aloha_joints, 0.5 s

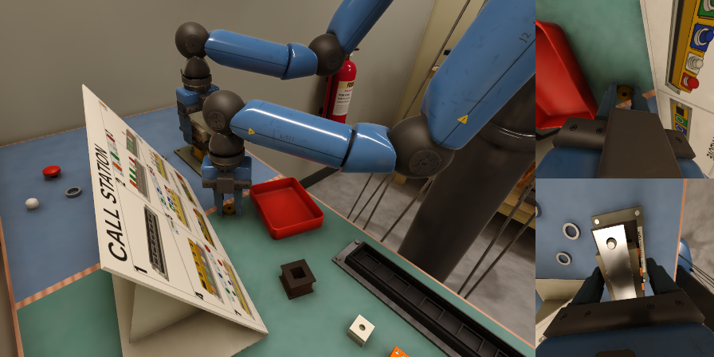R joints -15 27 76 0 -102 -117, 576 -81 85, 0 0 -100, -74 -68 0, 74. L joints -13 8 90 0 -98 105, 479 126 16, 0 0 -100, 100 4 0, 28. Torso joints 800. Base. Camera 404 579 440, -1 -80 -60, -100 -2 5
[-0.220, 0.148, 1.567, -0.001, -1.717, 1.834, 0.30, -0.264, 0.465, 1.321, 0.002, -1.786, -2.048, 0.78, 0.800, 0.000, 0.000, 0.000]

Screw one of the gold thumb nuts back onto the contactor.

[-0.247, 0.186, 1.696, -0.001, -1.884, 1.913, 0.01, -0.248, 0.503, 1.462, 0.002, -1.961, -2.090, 0.53, 0.800, 0.000, 0.000, 0.000]
